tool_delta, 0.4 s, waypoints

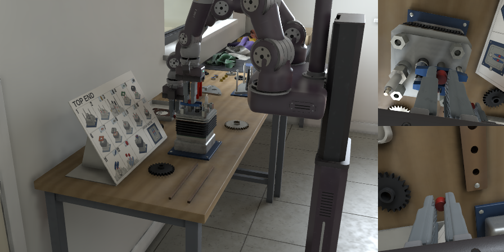R -54 620 1719, -1 100 0, 94 1 -34, 15. L 6 496 1539, 0 100 0, -94 0 35, 15. Base. Camera 694, 0 36 93, 100 0 0

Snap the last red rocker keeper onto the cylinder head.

R510527410499499501486 L500500513501500499486 B500500500
